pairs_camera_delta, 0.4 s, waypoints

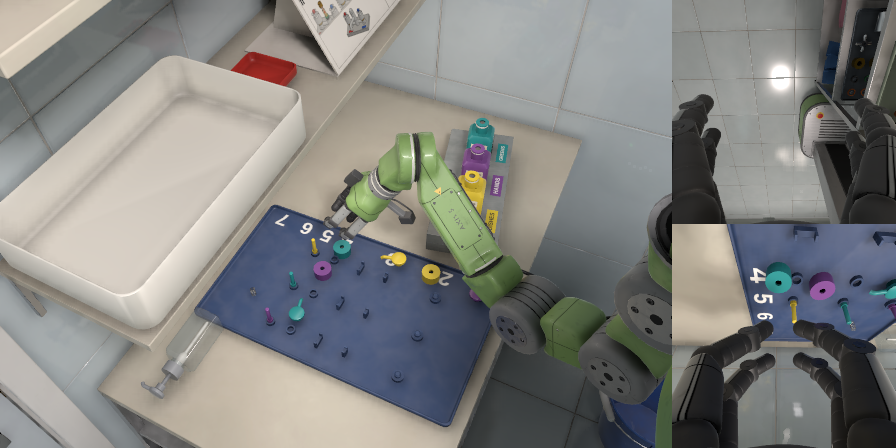R 9 -10 1193, -47 38 80, -38 73 -57, 18, tips 18 -17 147, 18 17 147, -18 17 147, -18 -17 146. L -192 557 843, 7 64 77, 51 -68 52, 126, tips 18 74 147, 18 -74 147, -18 -74 147, -18 74 147. Base. Camera 1873, -7 -64 -77

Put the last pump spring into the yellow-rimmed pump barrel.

R: position x=-126 y=+83 z=-2 rotation rx=+0.5 ry=+1.7 rz=+2.3 grip=-1 thumb thumb_x=+0 thumb_y=+0 thumb_z=+0 index index_x=+0 index_y=+0 index_z=+0 middle middle_x=+0 middle_y=+0 middle_z=+0 ring ring_x=+0 ring_y=+0 ring_z=+1 | L: position x=+0 y=+0 z=+0 rotation rx=+0.1 ry=+0.0 rz=+0.0 | base forward=+0 left=+0 turn_left=+0.0
